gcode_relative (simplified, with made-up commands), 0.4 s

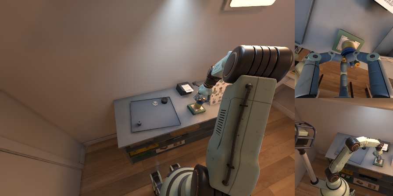R 408 -352 931, 0 -1 -100, -9 -100 1, 9, tips 0 -12 131, 11 6 131, -11 6 131. Base. Camera 48 187 1515, 64 -20 -74, -30 -95 0

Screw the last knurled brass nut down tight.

G91 G1 X0.0 Y0.0 Z0.0 A0.0 B-0.5 C-23.6 S0.0
M100 (thumb) 0.0 0.4 0.1
M100 (index) 0.9 1.2 1.3
M100 (middle) -1.0 0.1 1.2
